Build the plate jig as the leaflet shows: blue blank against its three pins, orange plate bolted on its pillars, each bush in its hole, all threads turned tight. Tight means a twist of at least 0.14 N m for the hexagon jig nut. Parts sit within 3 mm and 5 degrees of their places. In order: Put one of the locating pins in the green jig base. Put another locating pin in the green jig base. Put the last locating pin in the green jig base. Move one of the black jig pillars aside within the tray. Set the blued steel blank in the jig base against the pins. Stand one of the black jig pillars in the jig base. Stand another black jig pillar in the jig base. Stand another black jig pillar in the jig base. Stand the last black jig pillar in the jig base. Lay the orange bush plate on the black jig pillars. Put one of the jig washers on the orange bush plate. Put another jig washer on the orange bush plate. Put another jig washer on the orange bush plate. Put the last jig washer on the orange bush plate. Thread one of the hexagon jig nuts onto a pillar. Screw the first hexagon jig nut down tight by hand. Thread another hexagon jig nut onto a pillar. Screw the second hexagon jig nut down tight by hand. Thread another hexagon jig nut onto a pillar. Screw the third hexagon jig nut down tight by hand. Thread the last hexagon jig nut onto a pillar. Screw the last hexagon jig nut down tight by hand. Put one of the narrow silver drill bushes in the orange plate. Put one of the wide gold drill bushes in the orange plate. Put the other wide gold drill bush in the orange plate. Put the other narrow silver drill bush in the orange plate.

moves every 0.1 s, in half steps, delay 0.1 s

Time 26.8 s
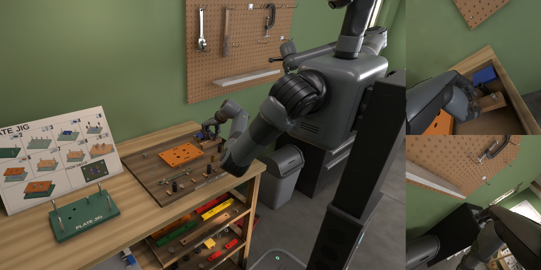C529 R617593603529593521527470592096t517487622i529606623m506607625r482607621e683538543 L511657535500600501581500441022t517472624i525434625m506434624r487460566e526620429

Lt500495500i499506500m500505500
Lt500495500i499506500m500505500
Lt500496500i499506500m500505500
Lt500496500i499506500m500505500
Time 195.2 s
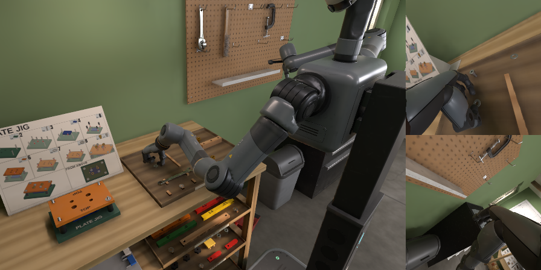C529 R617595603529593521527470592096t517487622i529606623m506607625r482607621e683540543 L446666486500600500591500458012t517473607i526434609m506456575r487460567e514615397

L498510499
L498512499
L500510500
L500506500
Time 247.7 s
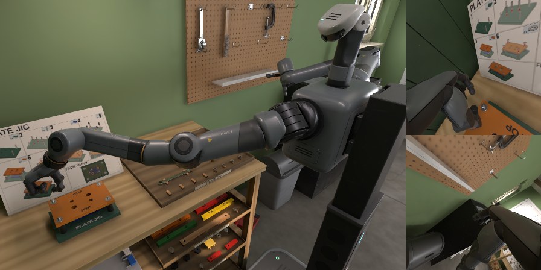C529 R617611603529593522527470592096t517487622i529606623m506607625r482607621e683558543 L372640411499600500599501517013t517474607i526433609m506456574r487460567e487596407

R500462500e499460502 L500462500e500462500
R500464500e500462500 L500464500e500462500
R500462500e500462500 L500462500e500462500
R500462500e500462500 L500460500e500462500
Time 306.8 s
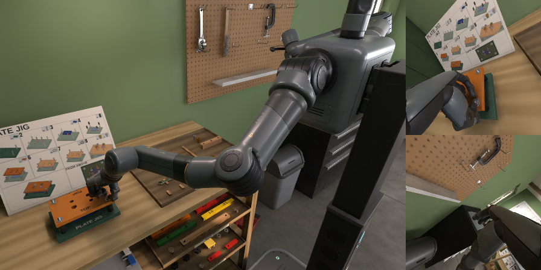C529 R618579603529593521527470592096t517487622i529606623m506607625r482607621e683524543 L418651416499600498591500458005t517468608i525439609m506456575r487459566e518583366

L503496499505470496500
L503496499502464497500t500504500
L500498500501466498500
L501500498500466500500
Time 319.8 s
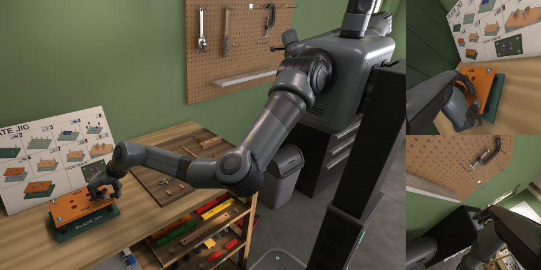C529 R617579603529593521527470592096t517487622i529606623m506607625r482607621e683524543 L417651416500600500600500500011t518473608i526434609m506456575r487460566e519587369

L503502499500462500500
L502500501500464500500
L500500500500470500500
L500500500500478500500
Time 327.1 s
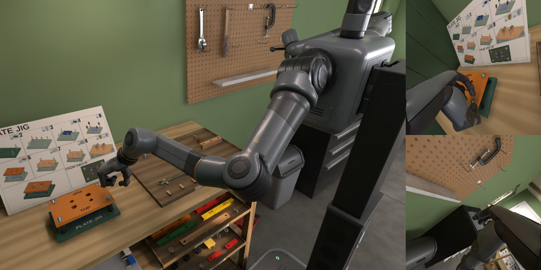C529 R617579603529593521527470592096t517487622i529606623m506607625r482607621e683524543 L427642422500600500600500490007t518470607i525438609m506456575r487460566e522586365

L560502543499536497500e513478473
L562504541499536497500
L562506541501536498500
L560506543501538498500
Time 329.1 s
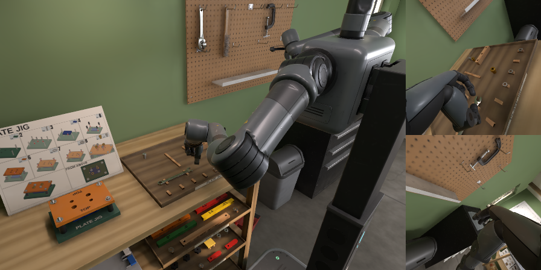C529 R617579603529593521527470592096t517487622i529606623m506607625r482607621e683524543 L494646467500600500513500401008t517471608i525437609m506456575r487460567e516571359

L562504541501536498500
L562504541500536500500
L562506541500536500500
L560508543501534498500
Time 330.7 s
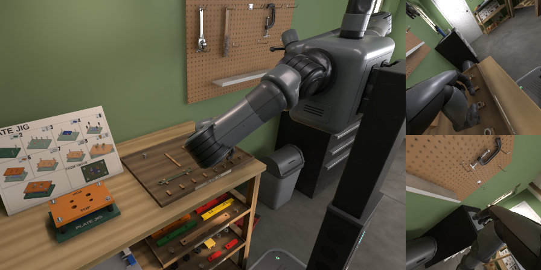C529 R617579603529593521527470592096t517487622i529606623m506607625r482607621e683524543 L523661487500600500428500430008t517471608i525437609m506456575r487460567e500581388

hold
hold
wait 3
L500504500
L498508499
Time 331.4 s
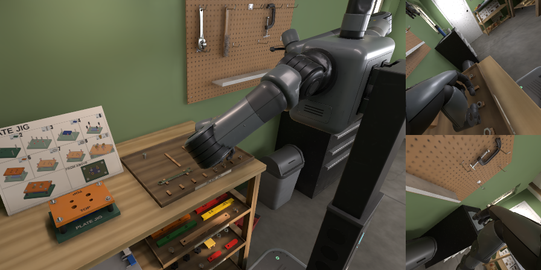C529 R617579603529593521527470592096t517487622i529606623m506607625r482607621e683524543 L523661487500600500429500430008t517471608i525437609m506456575r487460567e501581388

L498510499
L498510499
L498512499498500499500
L498512499
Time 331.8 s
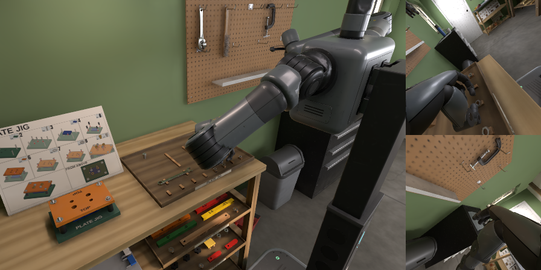C529 R617579603529593521527470592096t517487622i529606623m506607625r482607621e683524543 L523663487500600501429500430008t517471608i525437609m506456575r487460567e501582389

L497512501
L498510499
L498510499501498498500
L500512500
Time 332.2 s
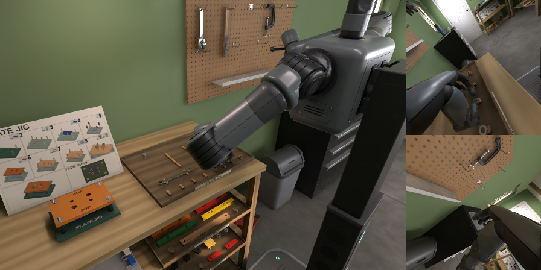C529 R617579603529593521527470592096t517487622i529606623m506607625r482607621e683524543 L522666486500600500429500430008t517471608i525437609m506456575r487460567e501583390

L500512500
L500508500
L500504500500498500500
L500502500
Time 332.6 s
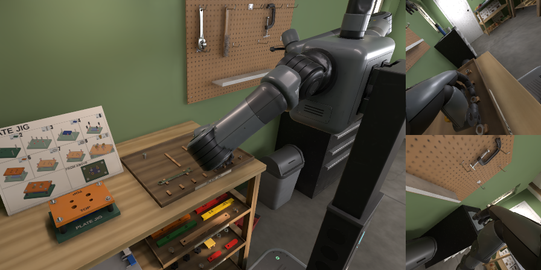C529 R617579603529593521527470592096t517487622i529606623m506607625r482607621e683524543 L522668486501600500429501429008t517471608i525437609m506456575r487460567e502584390

hold
Lt500499500i500501500
Lt500495500i500505500
hold
Li500505500
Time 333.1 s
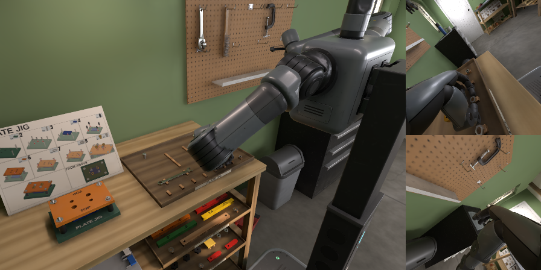C529 R617579603529593521527470592096t517487622i529606623m506607625r482607621e683524543 L522668486501600500430501429005t518469608i525439609m506456575r487460567e502584390

Lt500502499i500501499
Lt500499498i500503498m500500498r500500498
Lt501498498m500500497r500500497
Lt501496499i500504499m500500497r500500497
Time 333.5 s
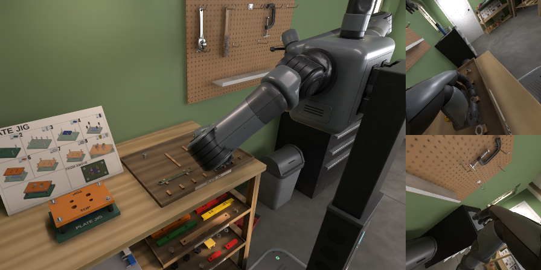C529 R617579603529593521527470592096t517487622i529606623m506607625r482607621e683524543 L522668486501600500430501429003t517468607i525442609m506456575r487460567e502584390

Lm500500497r500500497
Lm500500497r500500497
Lt501496499i500504498m500500497r500500497
Lm500500497r500500497
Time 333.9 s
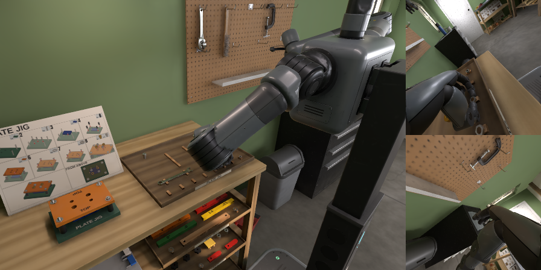C529 R617579603529593521527470592096t517487622i529606623m506607625r482607621e683524543 L522668486501600500430501429001t517467607i525443609m506456570r487460562e502584390

L500496500m500500497
L500490500
L500482500m500499498r500499499
L500476500
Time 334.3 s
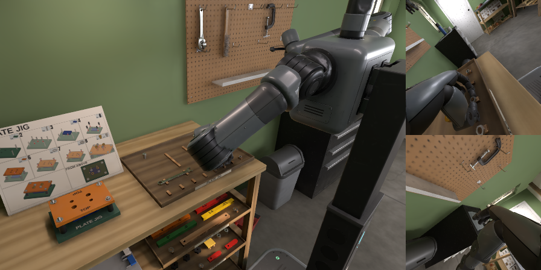C529 R617579603529593521527470592096t517487622i529606623m506607625r482607621e683524543 L522667486501600500430501429001t517467607i525443609m506456567r487460560e502584389

L500468500
L497458498m500500499r500499499
L482452491
L463452483
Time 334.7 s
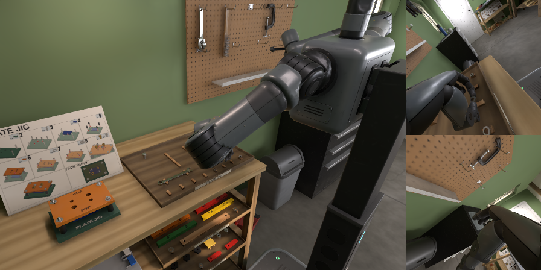C529 R617579603529593521527470592096t517487622i529606623m506607625r482607621e683524543 L522660486501600500430501429002t517467607i525443609m506455565r487458559e500581388

L443462474500492500500
L426472467498476499500
L417482462498466499500
L415490462500462500500
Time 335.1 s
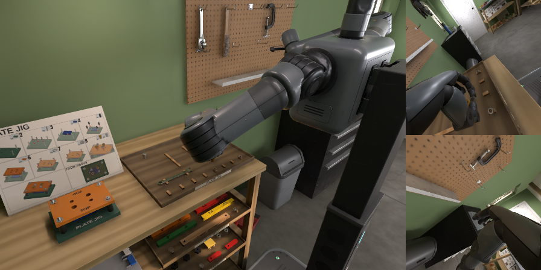C529 R617579603529593521527470592096t517487622i529606623m506607625r482607621e683524543 L510652481501600500436501423002t517467607i525443609m506455565r487458558e498572382

L413494461500462500500
L415494462500464500500
L413494464500464500500
L412494463500462500500
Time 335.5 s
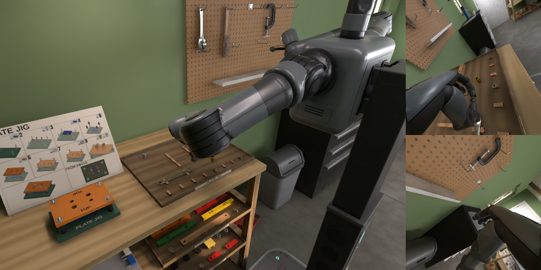C529 R617579603529593521527470592096t517487622i529606623m506607625r482607621e683524543 L492650473502600500459501409002t517467607i525443609m506455565r487458558e499564374

L413494461500462500500
L413494461500462500500
L415494462499464502500
L413494461499464502500
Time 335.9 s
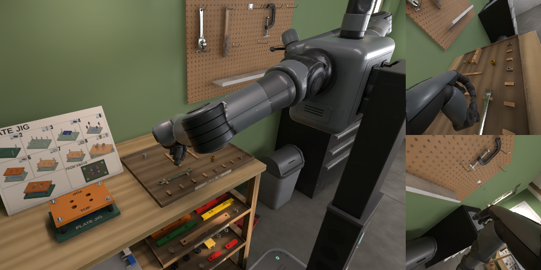C529 R617579603529593521527470592096t517487622i529606623m506607625r482607621e683524543 L473649465502600501487501401002t517467607i525443609m506455565r487458558e500559370

L413494464500462500500
L412494463500462500500e498486499
L413494461499462502500
L413494461499464502500
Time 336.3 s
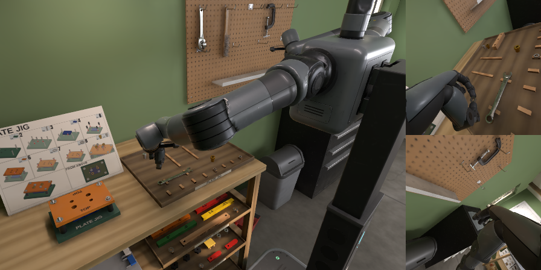C529 R617579603529593521527470592096t517487622i529606623m506607625r482607621e683524543 L454648457502600501514501401002t517467607i525443609m506455565r487458558e500556370

L413494461499464502500
L413494461500462500500
L413496461502462501500
L412494463501462503500
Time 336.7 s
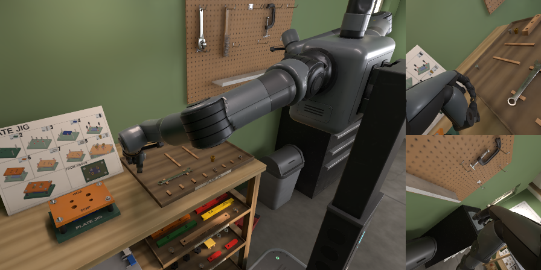C529 R617579603529593521527470592096t517487622i529606623m506607625r482607621e683524543 L435647449502600501541500409002t517467607i525443609m506455565r487458558e499556371

L413494461499462502500
L415494462499462502500
L421498464499462502500
L430500468499462502500
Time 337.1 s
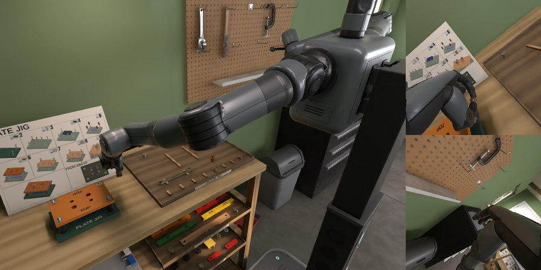C529 R617579603529593521527470592096t517487622i529606623m506607625r482607621e683524543 L416645441501600501565500424002t517467607i525443609m506455565r487458558e498560375

L443504474500462500500
L454506479499464502500
L468510486499472502500
L483514493
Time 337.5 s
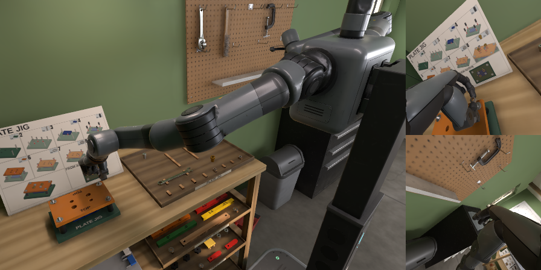C529 R617579603529593521527470592096t517487622i529606623m506607625r482607621e683524543 L403646435501600501583500444002t517467607i525443609m506455565r487458558e496564380

L492516497
L497514501
L498508499
L500504500
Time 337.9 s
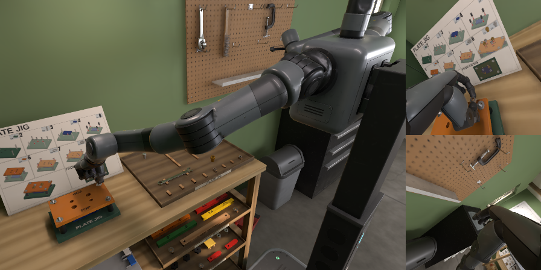C529 R617579603529593521527470592096t517487622i529606623m506607625r482607621e683524543 L401649434500600501586500449002t517467607i525443609m506455565r487458558e496567383

L500504500
hold
hold
hold
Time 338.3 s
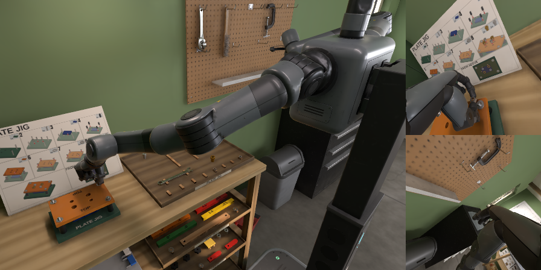C529 R617579603529593521527470592096t517487622i529606623m506607625r482607621e683524543 L401650434500600501586501449002t517467607i525443609m506455565r487458558e496568383

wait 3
L504500498
L508502498
L508504498
L508504498
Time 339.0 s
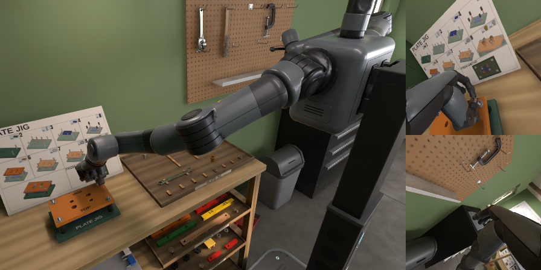C529 R617579603529593521527470592096t517487622i529606623m506607625r482607621e683524543 L402650434500600501586500449002t517467607i525443609m506455565r487458558e496568383

L506504499
L503502499
hold
hold
hold
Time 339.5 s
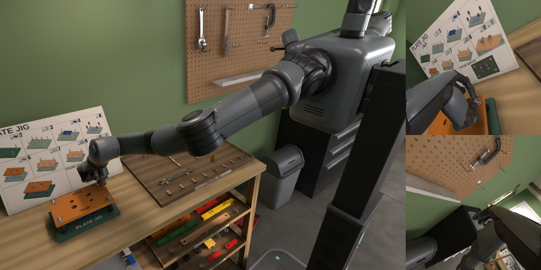C529 R617579603529593521527470592096t517487622i529606623m506607625r482607621e683524543 L403651434500600501586500449002t517467607i525443609m506455565r487458558e496568382

hold
L500498500
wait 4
L500502500
L500504500
L500508500
L500510500
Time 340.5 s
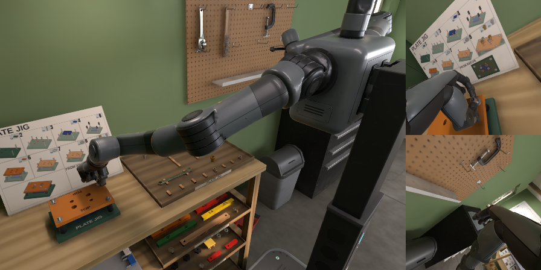C529 R617579603529593521527470592096t517487622i529606623m506607625r482607621e683524543 L403651434500600501586500449002t517467607i525443609m506455565r487458558e496568382

L502510501
L502508501
hold
L500500500
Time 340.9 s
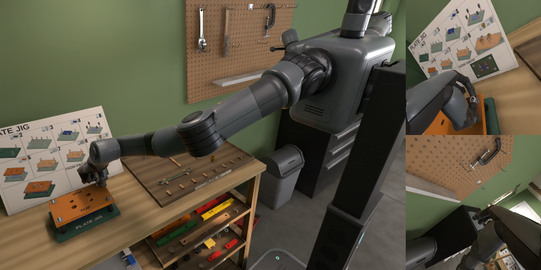C529 R617579603529593521527470592096t517487622i529606623m506607625r482607621e683524543 L403653434500600501586501449001t517467607i525443609m506455565r487458558e496569383

hold
hold
hold
L501498498
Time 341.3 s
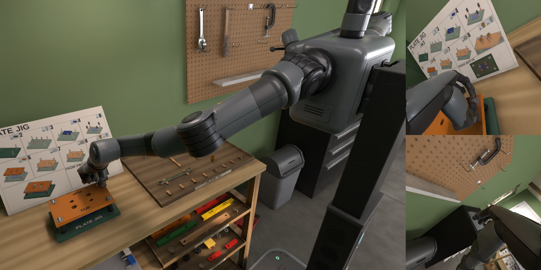C529 R617579603529593521527470592096t517487622i529606623m506607625r482607621e683524543 L403653434500600501586500449001t517467607i525443609m506455565r487458558e496569383

hold
Lt500497499
Lt500499499i500502499
Lt500501500i500499500
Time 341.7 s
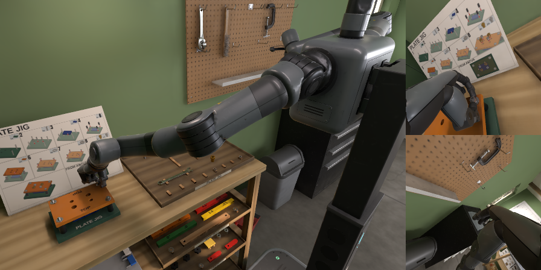C529 R617579603529593521527470592096t517487622i529606623m506607625r482607621e683524543 L403653434500600501586500449001t517467607i525443609m506455565r487458558e496569383

hold
Lt500502500i500498500
hold
hold
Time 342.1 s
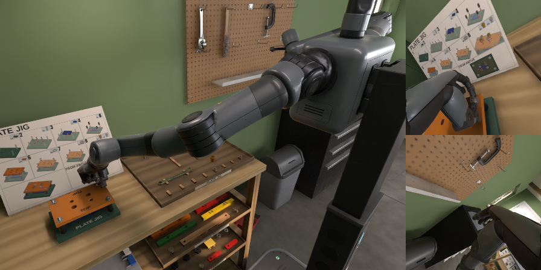C529 R617579603529593521527470592096t517487622i529606623m506607625r482607621e683524543 L403653434500600501586500449004t517468607i525441609m506455565r487458558e496569383

hold
hold
L501496506
L504494515t501500500
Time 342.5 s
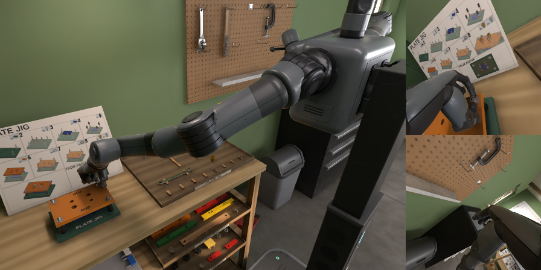C529 R617579603529593521527470592096t517487622i529606623m506607625r482607621e683524543 L403653434500600501586500449005t517469607i525440609m506455565r487458558e496569383

L498494518i500499500m500500502r500501502
L487498513m500501504r500501503
L481500497t500498500i500499500r500501503
L478500486
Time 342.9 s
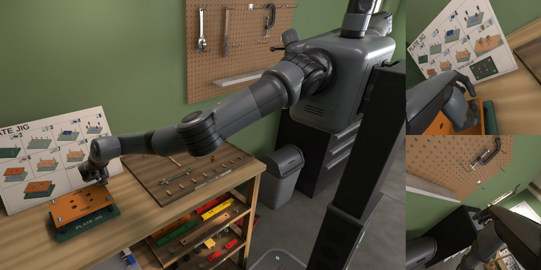C529 R618579603529593522527470592096t517487622i529606623m506607625r482607621e683524543 L402652436500600501586500449008t518472608i525439609m506456567r487459560e496569384

L484502477t499495498
L496506478t499494498
L509504482
L524498492t500499500m500500503r500500502
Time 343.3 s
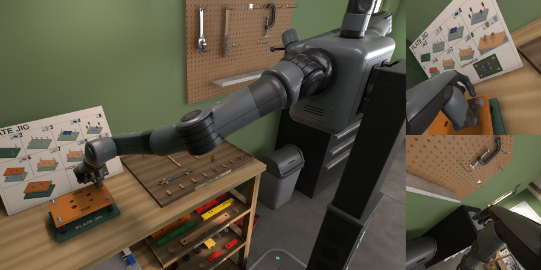C529 R617579603529593521527470592096t517487622i529606623m506607625r482607621e683524543 L400652432500600501586500449004t517468607i525439609m506456569r487459561e496569384

L526494508t500501501m500500504r500500504
L523498520m500500504
L513502528i500503498
L501504527t501501500
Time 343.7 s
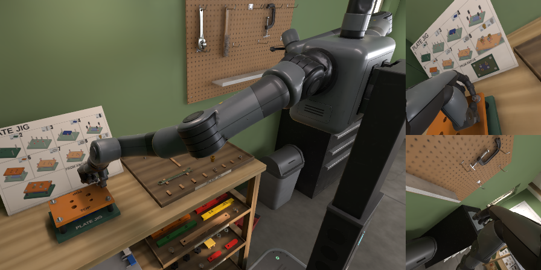C529 R618579603529593521527470592096t517487622i529606623m506607625r482607621e683524543 L404651433500600501586501449005t517468608i525436610m506457573r487459565e497568380

L485500519
L478502504m500500501r500501501
L476500489
L477500477t498497499
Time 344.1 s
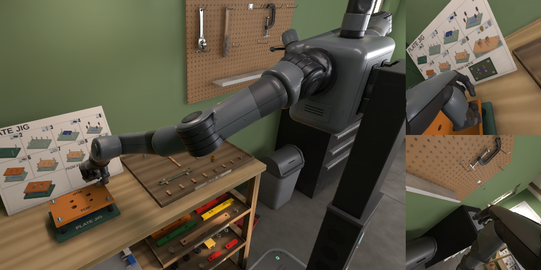C529 R618579603529593521527470592096t517487622i529606623m506607625r482607621e683524543 L402652437500600501586500449008t519472609i525439609m506457574r487459566e496570384

L482502469t496495498
L491502463t496494497
R491496496 L503504473t496493497
R495498497 L518504491t499498499
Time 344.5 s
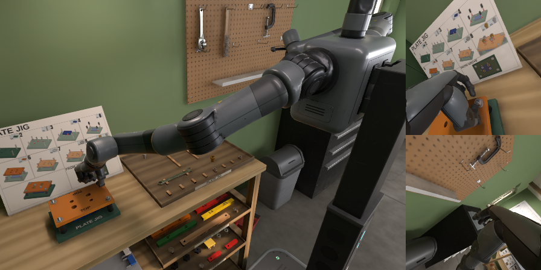C529 R618579603529593521527471592096t517487622i529606623m506607625r482607621e683524543 L400651433500600501586501449006t518470608i525439609m506457574r487460566e496569384

R504500501 L524496511
L524494526t501501501
R505502503 L515496532500500500500
R503502502 L503500531
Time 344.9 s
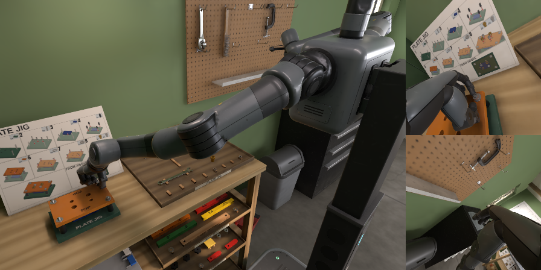C529 R617579603529593522527470592096t517487622i529606623m506607625r482607621e682524543 L404652433500600501586501449005t517468607i526435610m506457574r487460566e497568380

L487500520t500501500
L476502503
R497498498 L474502488m500500501
L478502476t498497499
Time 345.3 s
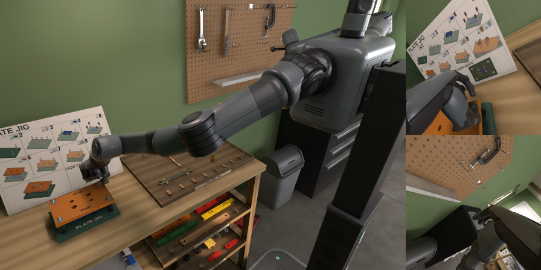C529 R618579603529593521527470592096t517487622i529606623m506607625r482607621e683523543 L402652438500600501586500449008t519471608i525439609m506457574r487460566e496570385

L483502467
L491502460t496495498e501486484
R489496495 L499502461t495493498e505482474
L516504484t496495498e508486474
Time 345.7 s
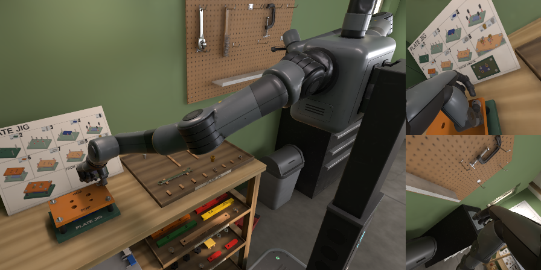C529 R619580604529593521527471592096t517487622i529606623m506607625r482607621e683524543 L401651433500600501586501449007t519471608i525439609m506457575r487460566e496569384

L522500507t498499500
R508504503 L523496527t500501500
R508504506 L516496537i500501500
R508502506 L508500542
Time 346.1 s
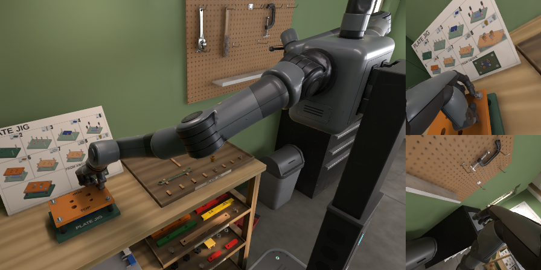C529 R616579603529593522527470592096t517487622i529606623m506607625r482607621e682524544 L403652431500600501587501450005t516467607i526435610m506457575r487460566e497567380

R506500502 L490500522i500502499
L477502506
R495498497 L476502486
L476500472
